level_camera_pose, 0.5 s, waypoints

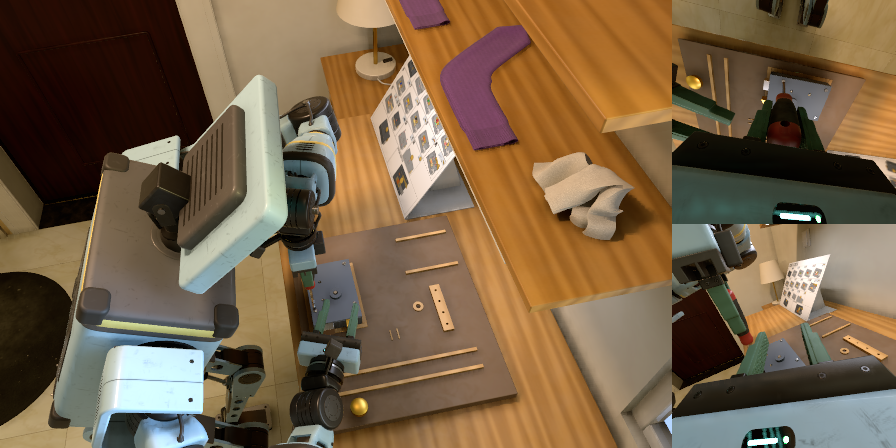R -59 947 550, 20 6 98, 98 0 -20, 46. L -127 935 630, 1 100 2, -15 -1 99, 33. Base. Camera 1152, -6 78 63, 100 7 0
R485737388520506598598500480046 L468734408501600502485499599033 B500500500

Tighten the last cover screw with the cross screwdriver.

R485737388520506598598499480046 L468734408500600501403500526020
